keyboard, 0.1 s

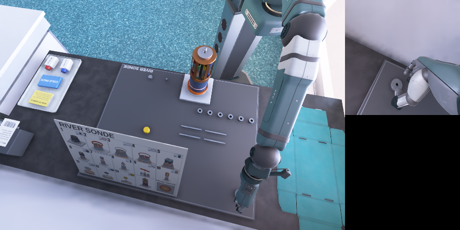R 249 695 -60, 13 99 -6, -47 1 -88, 29, tips 16 17 107, 16 77 107, 6 43 74. Base. Camera 732, -2 93 36, 100 2 0

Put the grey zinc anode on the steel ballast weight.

> f1
